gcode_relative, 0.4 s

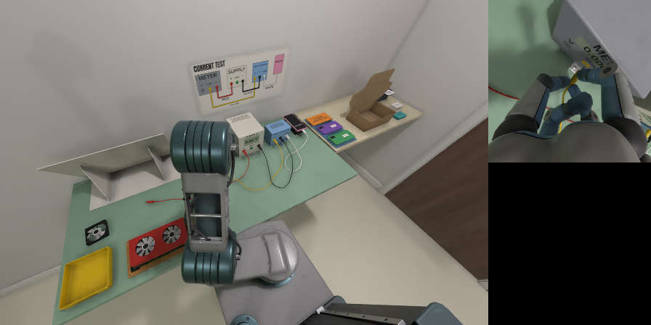R 515 3 61, 43 -2 -90, -5 -100 0, 1, tips 0 -11 159, 31 0 156, 0 9 158, 24 0 99. Base. Head -28 51. Camera 7 128 737, 55 -29 -78, -46 -89 0

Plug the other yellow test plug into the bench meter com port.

G91 G1 X5.6 Y-1.7 Z-5.8 A0.1 B-1.4 C-0.3 S0.0
